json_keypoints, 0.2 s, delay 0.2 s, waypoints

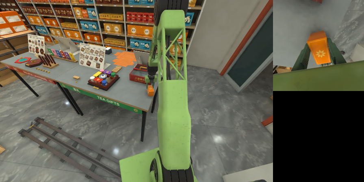R 734 -177 51, 0 0 -100, -16 -99 0, 51. Base. Head -16 43. Camera 19 172 745, 70 -20 -69, -28 -96 0
{"arm": {"points": [734.5, -176.9, 170.8, 740.0, -141.6, 50.8, 728.9, -212.0, 50.8]}, "base": [0.0, 0.0, 0.000], "head": [-0.280, 0.757]}

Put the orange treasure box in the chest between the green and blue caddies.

{"arm": {"points": [735.9, -175.2, 188.8, 741.2, -141.2, 68.8, 730.7, -209.2, 68.8]}}
